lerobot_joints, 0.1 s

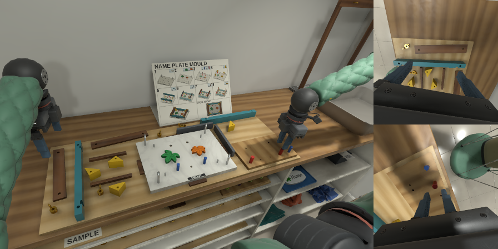R joints 124 39 -115 139 -74 69 10, 475 -81 92, 0 0 -100, -99 14 0, 29. L joints 139 88 -123 96 93 -105 -90, 608 750 185, 0 0 -100, 99 -15 0, 110. Torso joints 483. Camera 26 570 647, 73 -33 -60, -35 -93 9
{"right_j1.pos": 124.0, "right_j2.pos": 39.1, "right_j3.pos": -114.7, "right_j4.pos": 139.2, "right_j5.pos": -74.1, "right_j6.pos": 69.5, "right_j7.pos": 9.9, "right_grip.pos": 26, "left_j1.pos": 139.4, "left_j2.pos": 87.7, "left_j3.pos": -123.1, "left_j4.pos": 96.3, "left_j5.pos": 93.4, "left_j6.pos": -105.3, "left_j7.pos": -90.4, "left_grip.pos": 100, "t1.pos": 483.3}

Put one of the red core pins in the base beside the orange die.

{"right_j1.pos": 124.5, "right_j2.pos": 40.3, "right_j3.pos": -115.5, "right_j4.pos": 139.8, "right_j5.pos": -74.3, "right_j6.pos": 69.9, "right_j7.pos": 9.1, "right_grip.pos": 26, "left_j1.pos": 139.4, "left_j2.pos": 87.7, "left_j3.pos": -123.1, "left_j4.pos": 96.2, "left_j5.pos": 93.4, "left_j6.pos": -105.3, "left_j7.pos": -90.5, "left_grip.pos": 100, "t1.pos": 482.8}
